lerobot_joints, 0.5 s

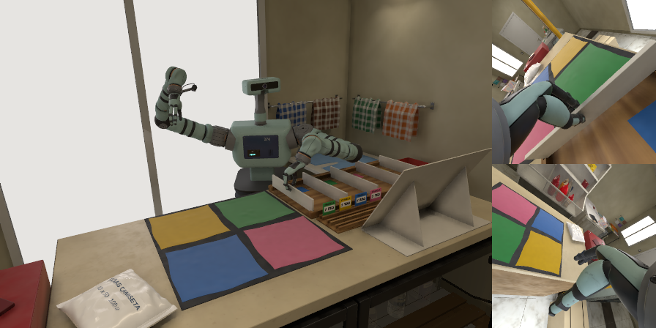R joints 107 85 -43 92 -138 135 164, 441 -333 348, 0 0 -100, 100 0 0, 81, tips 13 -10 103, 18 89 104, 3 90 105. L joints 68 58 -40 104 112 -86 25, 509 136 63, -1 -1 -100, -56 83 -1, 4, tips 12 -30 105, 18 -46 106, 4 -47 106. Torso joints 265. Base. Camera 1800 81 589, -95 -9 -31, -8 100 -5
{"right_j1.pos": 106.7, "right_j2.pos": 85.0, "right_j3.pos": -43.5, "right_j4.pos": 91.9, "right_j5.pos": -138.1, "right_j6.pos": 135.2, "right_j7.pos": 163.6, "right_grip.pos": 100, "right_thumb_x.pos": 12.6, "right_thumb_y.pos": -10.4, "right_thumb_z.pos": 103.3, "right_index_x.pos": 17.8, "right_index_y.pos": 89.0, "right_index_z.pos": 104.3, "right_middle_x.pos": 3.4, "right_middle_y.pos": 89.6, "right_middle_z.pos": 105.3, "left_j1.pos": 68.3, "left_j2.pos": 58.5, "left_j3.pos": -40.0, "left_j4.pos": 103.9, "left_j5.pos": 111.9, "left_j6.pos": -86.1, "left_j7.pos": 25.0, "left_grip.pos": 5, "left_thumb_x.pos": 12.3, "left_thumb_y.pos": -29.6, "left_thumb_z.pos": 104.9, "left_index_x.pos": 18.5, "left_index_y.pos": -45.7, "left_index_z.pos": 106.1, "left_middle_x.pos": 3.6, "left_middle_y.pos": -47.4, "left_middle_z.pos": 105.5, "t1.pos": 264.9, "forward.pos": 0.0, "left.pos": 0.0, "turn_left.pos": 0.0}

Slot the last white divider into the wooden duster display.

{"right_j1.pos": 106.7, "right_j2.pos": 85.0, "right_j3.pos": -43.4, "right_j4.pos": 92.0, "right_j5.pos": -138.1, "right_j6.pos": 135.2, "right_j7.pos": 163.6, "right_grip.pos": 100, "right_thumb_x.pos": 12.6, "right_thumb_y.pos": -10.3, "right_thumb_z.pos": 103.3, "right_index_x.pos": 17.8, "right_index_y.pos": 89.0, "right_index_z.pos": 104.3, "right_middle_x.pos": 3.4, "right_middle_y.pos": 89.6, "right_middle_z.pos": 105.3, "left_j1.pos": 68.3, "left_j2.pos": 58.4, "left_j3.pos": -40.0, "left_j4.pos": 103.3, "left_j5.pos": 112.0, "left_j6.pos": -86.1, "left_j7.pos": 24.5, "left_grip.pos": 0, "left_thumb_x.pos": 13.4, "left_thumb_y.pos": -36.6, "left_thumb_z.pos": 102.9, "left_index_x.pos": 17.8, "left_index_y.pos": -40.4, "left_index_z.pos": 104.2, "left_middle_x.pos": 3.7, "left_middle_y.pos": -45.1, "left_middle_z.pos": 105.2, "t1.pos": 264.9, "forward.pos": 0.1, "left.pos": -0.2, "turn_left.pos": 0.0}
